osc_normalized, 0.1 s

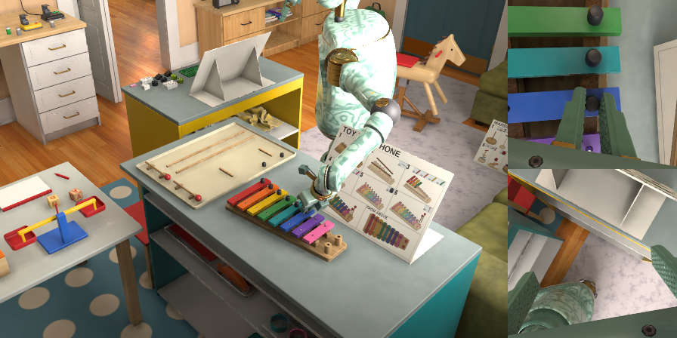R 327 -363 382, 41 -2 -91, -2 -100 1, 110. L 201 673 71, 29 -41 -87, -82 -57 0, 15. Base. Camera 258 2058 1127, 7 -83 -55, -100 -8 0

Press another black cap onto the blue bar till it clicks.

[0.000, 0.000, 0.000, 0.000, 0.000, 0.000, -1.00, 0.000, 0.000, 0.000, -0.008, -0.001, -0.001, 0.53, 0.000, 0.000, 0.000]
